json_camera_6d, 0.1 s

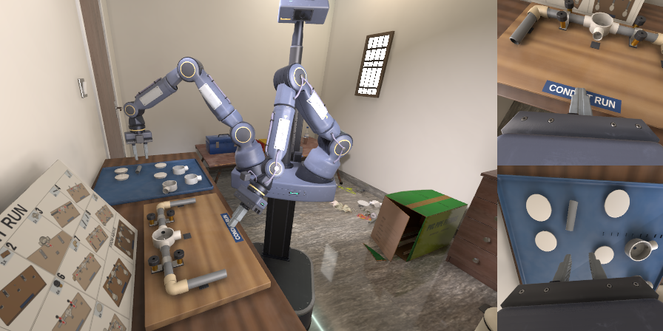R -515 -43 1074, -4 93 36, 85 -16 50, 33. L -53 188 731, -60 79 -11, -57 -33 75, 0. Base. Camera 478, 4 -93 -36
{"right": {"position": [-0.515, -0.043, 1.074], "rotation": [-0.524, -0.328, 0.786, 0.851, -0.163, 0.499], "gripper": 0.033}, "left": {"position": [-0.053, 0.188, 0.731], "rotation": [-0.562, -0.514, -0.648, -0.572, -0.325, 0.753], "gripper": 0.000}, "base": [0.000, 0.000, 0.000]}

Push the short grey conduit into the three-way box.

{"right": {"position": [-0.544, -0.056, 1.101], "rotation": [-0.384, -0.348, 0.855, 0.922, -0.102, 0.373], "gripper": 0.033}, "left": {"position": [-0.044, 0.205, 0.742], "rotation": [-0.597, -0.464, -0.654, -0.577, -0.319, 0.752], "gripper": 0.000}, "base": [0.000, 0.000, 0.000]}
